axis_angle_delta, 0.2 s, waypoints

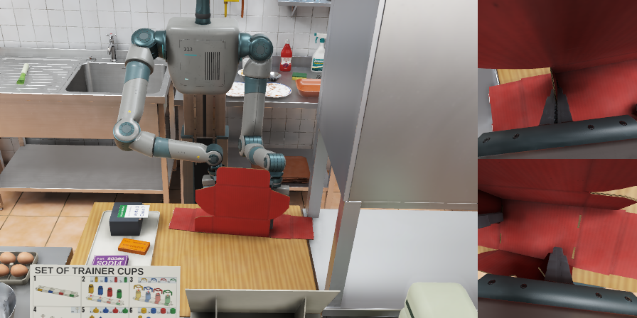R 491 109 24, 10 20 -98, -9 -97 -21, 0. L 570 283 18, 29 -4 -95, -12 -99 0, 3. Base. Camera 2089 94 1264, -85 3 -53, 2 100 3

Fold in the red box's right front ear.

right position: 1.7 -3.5 0.0; rotation: -0.09 -0.97 -0.21 4.6; gripper: 0.0
left position: 0.0 0.0 -1.1; rotation: -0.14 0.85 -0.51 0.6; gripper: 0.3
base: 0.0 0.0 0.0
